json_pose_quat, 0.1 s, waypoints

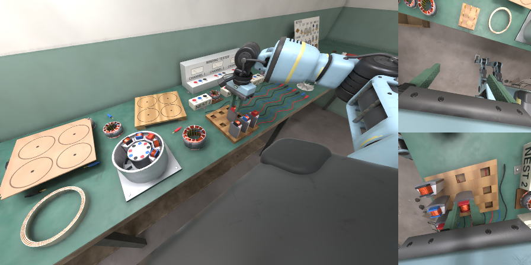R 487 -455 98, 0 1 -100, 100 -3 0, 24. L 279 432 434, 0 0 -100, 0 -100 0, 110. Base. Head -36 48. Camera 194 -47 463, 54 -39 -74, -59 -81 0
{"right": {"position": [0.487, -0.455, 0.098], "rotation": [0.003, -0.717, -0.698, -0.002], "gripper": 0.024}, "left": {"position": [0.279, 0.432, 0.434], "rotation": [0.000, -1.000, 0.000, -0.001], "gripper": 0.110}, "base": [0.000, 0.000, 0.000], "head": [-0.628, 0.838]}

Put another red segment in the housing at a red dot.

{"right": {"position": [0.488, -0.454, 0.171], "rotation": [-0.002, -0.718, -0.696, -0.003], "gripper": 0.000}, "left": {"rotation": [0.000, -1.000, 0.000, 0.000]}, "head": [-0.620, 0.832]}
